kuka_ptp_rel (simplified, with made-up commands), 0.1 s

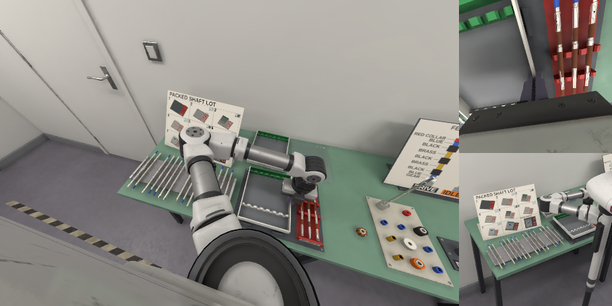R joints -42 88 100 131 99 84 -89, 570 -143 845, 0 1 -100, 0 -100 -1, 4. Torso joints 655. Base. Head 16 49. Camera 245 22 1444, 64 18 -75, 28 -96 0

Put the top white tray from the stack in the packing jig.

PTP_REL {A1 0.03, A2 -0.25, A3 0.51, A4 -0.20, A5 0.50, A6 -0.26, A7 0.08}
GRIP(0.1)
